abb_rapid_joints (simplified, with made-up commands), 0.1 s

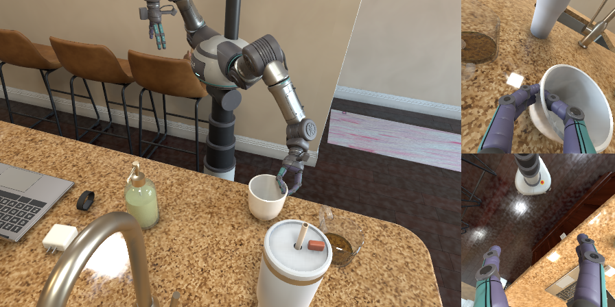R joints 155 -9 55 59 -16 -98 -38, 273 40 1211, 0 0 -100, 0 100 0, 83, tips 0 -50 96, 8 49 97, -8 49 97. L joints 151 43 -83 107 120 -57 -26, 141 598 998, 61 57 -55, 78 -55 29, 0, tips 0 7 95, 8 -2 96, -8 -5 97. Torso joints 341. Camera 578 1016 1568, -42 -67 -62, -87 49 6
T_ROB_R: MoveAbsJ [154.6,-9.4,54.8,59.1,-15.6,-98.1,-38.5], v10, fine, tool0;
T_ROB_R: g_MoveTo 83.2;
T_ROB_R: Set_thumb [0.0,-49.8,96.1];
T_ROB_R: Set_index [7.6,49.0,96.9];
T_ROB_R: Set_middle [-7.6,49.0,96.9];
T_ROB_L: MoveAbsJ [151.2,42.7,-83.1,106.7,120.2,-57.0,-26.1], v10, fine, tool0;
T_ROB_L: g_MoveTo 0.0;
T_ROB_L: Set_thumb [0.0,7.0,95.5];
T_ROB_L: Set_index [7.6,-1.9,95.6];
T_ROB_L: Set_middle [-7.6,-5.3,96.8];
Set_torso [341.2];

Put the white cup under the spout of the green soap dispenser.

T_ROB_R: MoveAbsJ [154.7,-9.4,54.8,59.2,-15.6,-98.1,-38.5], v10, fine, tool0;
T_ROB_L: MoveAbsJ [151.3,42.7,-83.2,106.7,120.2,-57.0,-26.1], v10, fine, tool0;
T_ROB_L: Set_thumb [0.0,-25.4,60.9];
T_ROB_L: Set_index [7.6,24.0,73.2];
T_ROB_L: Set_middle [-7.6,24.1,72.4];
